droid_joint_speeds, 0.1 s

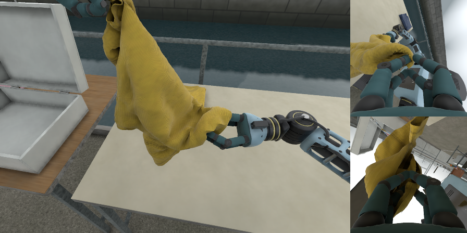R joints 50 54 -59 105 -26 57 -20, 416 -35 269, -19 98 -4, -89 -19 -41, 0, tips 19 -3 131, 19 6 133, -19 7 133, -19 -8 133. L joints 101 53 -53 81 -33 95 -61, 417 162 548, -14 -88 -45, -41 -36 84, 0, tips 19 15 130, 19 -1 130, -19 -5 131, -19 4 132. Torso joints 692. Base. Head 9 45. Camera 135 12 595, 70 11 -70, 15 -99 0

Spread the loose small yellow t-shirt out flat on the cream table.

[0.19, 0.30, 0.24, 0.21, -0.10, -0.21, 0.03, 1.00, 0.000, 0.000, 0.000, 0.000, 0.000, 0.000, 0.000, 0.000, 0.000, 0.000, 0.000, 0.000, -0.30, 0.48, 0.02, 0.58, -0.09, -0.36, 0.00, 1.00, 0.000, 0.000, 0.000, 0.000, 0.000, 0.000, 0.000, 0.000, 0.000, 0.000, 0.000, 0.000, 0.000, 0.000, 0.000, 0.00, 0.00, 0.00]
